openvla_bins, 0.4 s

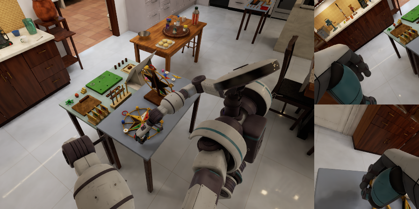R -110 283 1453, -2 71 70, -92 27 -29, 0, tips 23 54 150, 33 68 154, 9 66 152. L -333 238 827, -1 69 73, 79 46 -42, 50, tips 21 -23 153, 34 -93 155, 9 -93 155. Base. Camera 2085, -2 -70 -71

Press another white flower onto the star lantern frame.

124 146 137 128 128 128 0 129 134 125 128 125 127 127 125 127 128 128 128 128 128 128 108 128 128 128 128 128 128 128 128 128 128 128 128
